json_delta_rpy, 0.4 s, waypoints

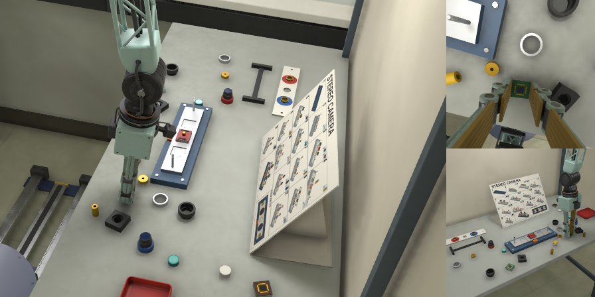R 553 86 832, -14 -2 -99, 15 -99 0, 35. Base. Camera 889 -829 1851, -9 74 -67, 98 19 8

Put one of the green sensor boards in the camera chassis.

{"arm": {"position": {"x": 1.8, "y": 2.6, "z": 29.3}, "rotation": {"roll": -0.3, "pitch": -0.4, "yaw": -0.5}, "grip": 0.14}}
